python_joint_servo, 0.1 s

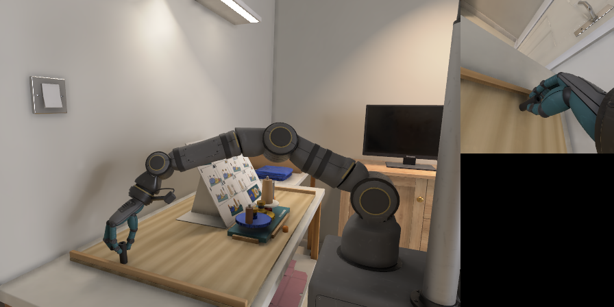R joints -3 57 33 57 -2 43 -44, 605 274 51, 0 0 -100, 49 87 0, 10, tips 12 29 105, 20 51 106, 5 52 105. Torso joints 440. Base. Camera 82 794 391, 41 -90 -15, -91 -42 1
arm.servo_j([-0.052, 0.993, 0.568, 0.987, -0.036, 0.749, -0.776])
arm.gripper.move(0.010)
arm.move_thumb(0.012, 0.029, 0.105)
arm.move_index(0.020, 0.051, 0.106)
arm.move_middle(0.005, 0.052, 0.105)
torso.move(0.440)
base.move(0.000, 0.000, 0.000)

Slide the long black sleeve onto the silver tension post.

arm.gripper.move(0.000)
arm.move_thumb(0.014, 0.039, 0.101)
arm.move_index(0.019, 0.044, 0.104)
arm.move_middle(0.005, 0.048, 0.104)
